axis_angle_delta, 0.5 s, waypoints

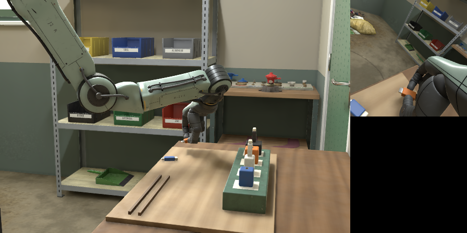R 475 343 849, -11 3 -99, -39 92 7, 3, tips 22 39 128, 25 70 131, 8 52 79, -14 49 71. Base. Camera 641 -974 1201, -16 97 -20, 99 16 1

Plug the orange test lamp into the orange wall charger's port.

position: 7.9 -7.9 4.1; rotation: 0.49 -0.83 -0.24 34.2; gripper: 0.0; thumb: 0.1 0.9 -0.4; index: 0.2 -1.0 -0.5; middle: 0.0 0.1 -0.3; ring: 0.0 0.1 -0.3
base: 0.0 0.0 0.0
